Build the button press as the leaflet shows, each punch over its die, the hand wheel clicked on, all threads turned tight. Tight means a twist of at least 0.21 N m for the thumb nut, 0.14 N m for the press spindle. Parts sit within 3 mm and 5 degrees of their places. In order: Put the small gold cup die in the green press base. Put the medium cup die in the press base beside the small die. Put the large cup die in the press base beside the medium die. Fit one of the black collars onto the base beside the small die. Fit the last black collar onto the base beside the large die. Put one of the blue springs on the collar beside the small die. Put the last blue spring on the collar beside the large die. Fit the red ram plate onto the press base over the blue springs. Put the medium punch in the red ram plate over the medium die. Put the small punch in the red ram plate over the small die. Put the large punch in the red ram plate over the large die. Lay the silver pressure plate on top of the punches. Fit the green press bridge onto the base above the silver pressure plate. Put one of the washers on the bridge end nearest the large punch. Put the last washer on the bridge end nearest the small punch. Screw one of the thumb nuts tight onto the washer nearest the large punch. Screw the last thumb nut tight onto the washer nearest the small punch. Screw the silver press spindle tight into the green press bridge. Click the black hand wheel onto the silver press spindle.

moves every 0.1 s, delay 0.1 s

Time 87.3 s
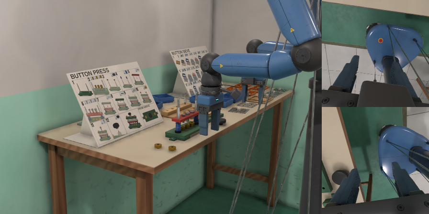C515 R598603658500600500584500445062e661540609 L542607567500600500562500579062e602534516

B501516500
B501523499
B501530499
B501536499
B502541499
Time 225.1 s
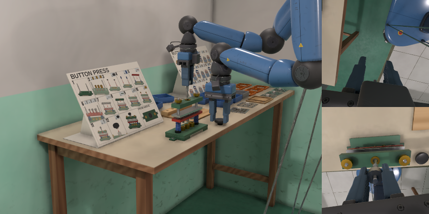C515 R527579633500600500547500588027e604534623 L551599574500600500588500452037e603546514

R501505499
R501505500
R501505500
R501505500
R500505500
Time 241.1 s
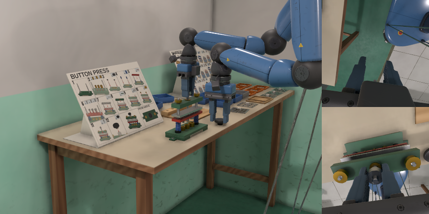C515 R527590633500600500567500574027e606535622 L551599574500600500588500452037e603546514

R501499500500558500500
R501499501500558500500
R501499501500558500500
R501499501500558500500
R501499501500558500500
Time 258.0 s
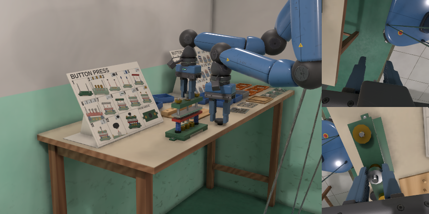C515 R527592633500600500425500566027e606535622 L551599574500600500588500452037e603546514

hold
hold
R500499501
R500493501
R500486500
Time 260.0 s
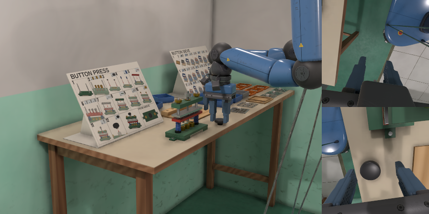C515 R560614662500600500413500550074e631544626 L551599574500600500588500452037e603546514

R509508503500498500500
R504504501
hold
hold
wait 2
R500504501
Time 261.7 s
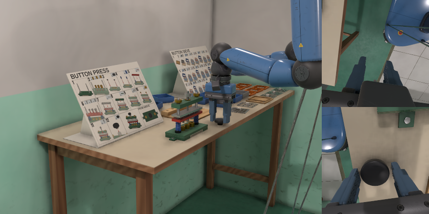C515 R565626664500600500412500547053e632545627 L551599574500600500588500452037e603546514

R500499500
R500493500
R500486500
R499477499
R496468497
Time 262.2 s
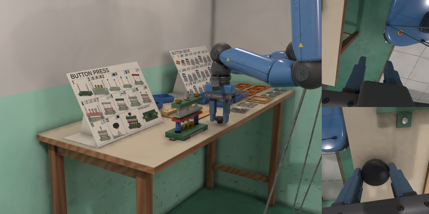C515 R565623665500600500412500547050e633545626 L551599574500600500588500452037e603546514

R488461491
R479456485
R474454482500499500500
R472455481499498500500
R471457479
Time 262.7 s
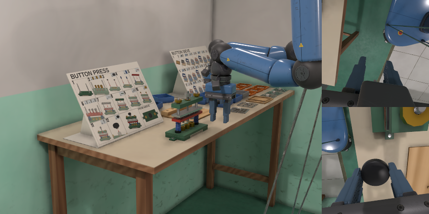C515 R557601659500600501412499547050e630544626 L551599574500600500588500452037e603546514

R469460476500499499500
R465468474500498500500
R463478473499497500500
R467487476
R473492480500498500500
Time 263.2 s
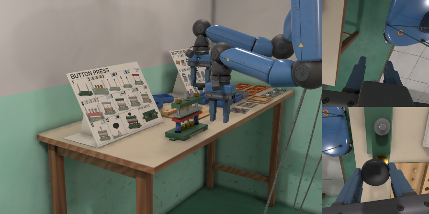C515 R539582645500600500410500543050e614539626 L551599574500600500588500452037e603546514

R482496486
R490498492
R496499497
hold
hold
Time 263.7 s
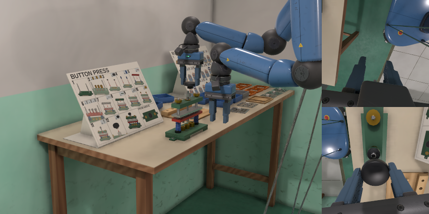C515 R530579638501600500409500542050e607535624 L551599574500600500588500452037e603546514

hold
R499499499
R498499497
R498500495
R498500495
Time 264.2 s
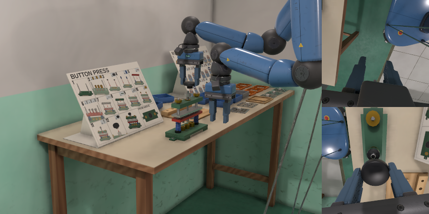C515 R529579638500600500409500542050e606535624 L551599574500600500588500452037e603546514

R498500495
R498500495
R498501495
R498502495
R498503495
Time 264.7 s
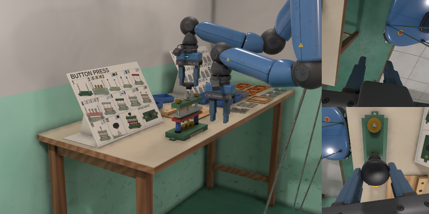C515 R528580635500600500409500542050e606535623 L551599574500600500588500452037e603546514

R499503496
R499503497
R500504498
R500506499
R500508500
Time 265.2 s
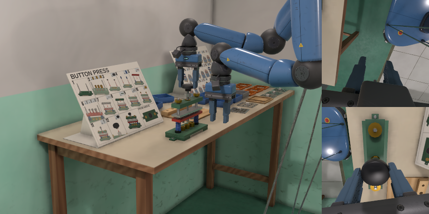C515 R527581633500600500409500542050e605534623 L551599574500600500588500452037e603546514

R500500500
hold
hold
hold
hold
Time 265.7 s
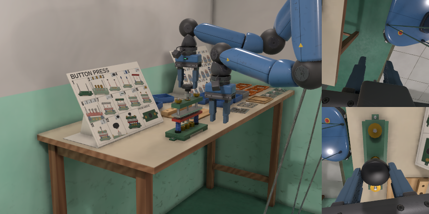C515 R527581633501600500409501542050e605534623 L551599574500600500588500452037e603546514

hold
R502500500500500501500
R502502500
hold
hold
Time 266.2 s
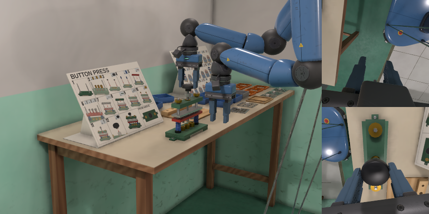C515 R527581633499600500409499542050e606535622 L551599574500600500588500452037e603546514

R500502500
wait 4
R501502499
R501502500
R501502500500500500500
hold
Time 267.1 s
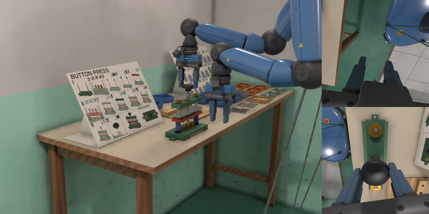C515 R527581633499600500409499542050e606535622 L551599574500600500588500452037e603546514

hold
hold
R500499500
R500496500
R500495500
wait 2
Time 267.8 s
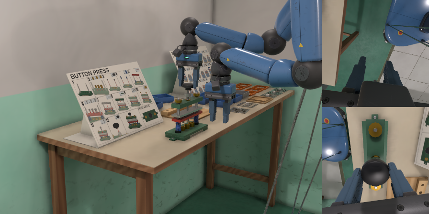C515 R528580633499600500409499542050e606535622 L551599574500600500588500452037e603546514

hold
hold
R500500500
R499502499
R499504498
R499505498
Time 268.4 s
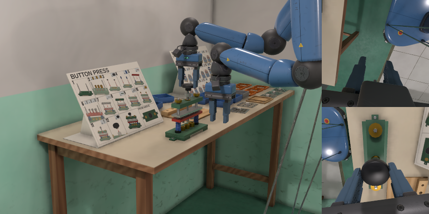C515 R527581633499600500409499542050e606535622 L551599574500600500588500452037e603546514

R500505499
R501505499
R501505499
hold
hold
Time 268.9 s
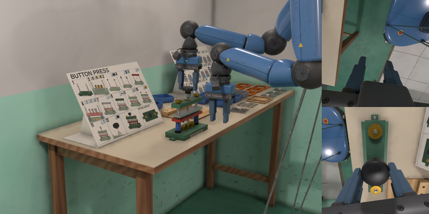C515 R527583633499600500409499542050e606535622 L551599574500600500588500452037e603546514

R500500499
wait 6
R501502499500500499500
R501505499
R501507498
R501509498499500500500
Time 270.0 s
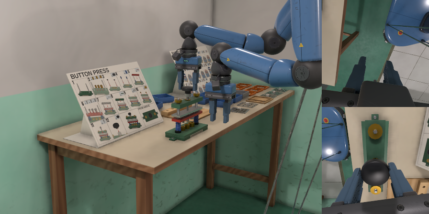C515 R527583633500600501409500542050e606535622 L551599574500600500588500452037e603546514

R501512498
R501514498
R501516498
R499501499
hold
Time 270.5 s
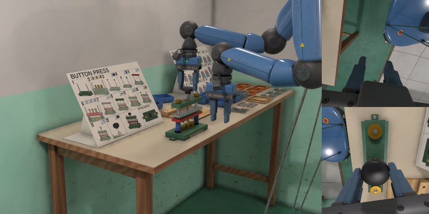C515 R527584633500600501409499542050e605534622 L552599574500600500588500452037e603546514

hold
hold
hold
hold
R501499497
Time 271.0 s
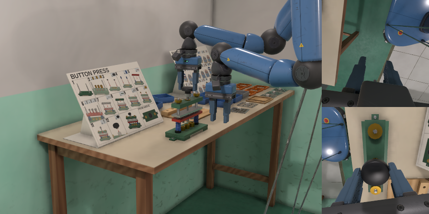C515 R527584633500600500409500542050e605535622 L551599574500600500588500452037e603546514

R501498496
hold
hold
hold
R501499498500500500500
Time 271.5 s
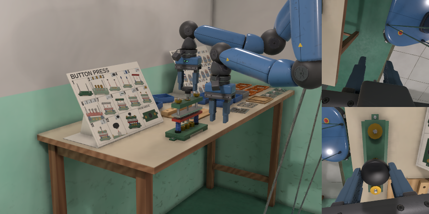C515 R527584633500600500409500542050e606535622 L551599574500600500588500452037e603546514

hold
hold
hold
R501499498500500500516
hold
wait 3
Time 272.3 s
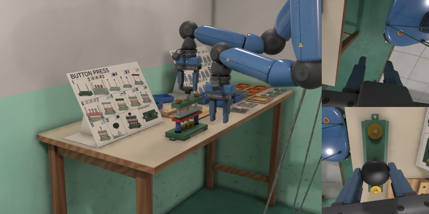C515 R527584633500600500409500542055e606535622 L551599574500600500588500452037e603546514

hold
R500496500
R500490500499500500500
R503485499
R511485499499500501500
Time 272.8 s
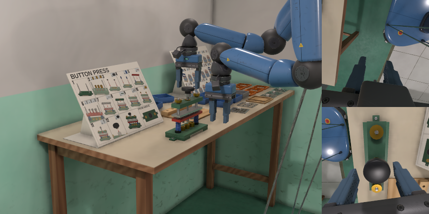C515 R527580632500600500409500542066e606535622 L551599574500600500588500452037e603546514

R522488500498500501500
R538496501497501501500
R550504501497501501500
R556512501498500501500
R556517501
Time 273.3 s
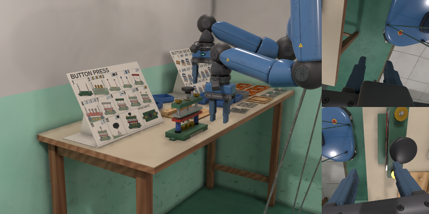C515 R546578632497600496410499543066e620541622 L551599574500600500588500452037e603546514

R555520501501500498500
R550520502502499498500
R541517502503499498500
R531512501
R520508501501500499500
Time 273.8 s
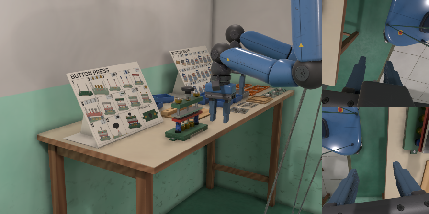C515 R573588633499600498409500542066e648547617 L551599574500600500588500452037e603546514

R512505501501500499500
hold
hold
hold
hold
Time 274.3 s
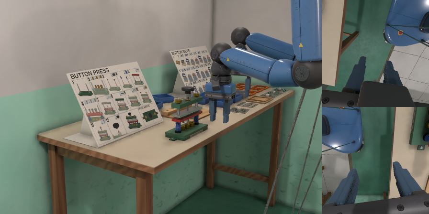C515 R577589634500600499409500542066e653547616 L551599574500600500588500452037e603546514

hold
hold
hold
hold
hold
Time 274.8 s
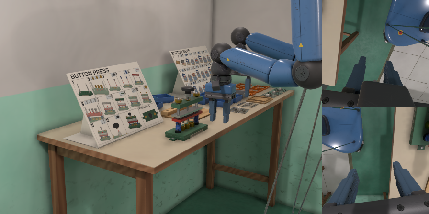C515 R577589634500600499409500542066e653547616 L551599574500600500588500452037e603546514

hold
hold
hold
hold
hold
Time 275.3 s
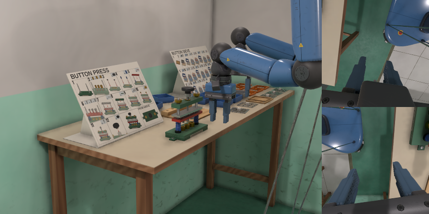C515 R577589634500600499409500542066e653547616 L551599574500600500588500452037e603546514

done
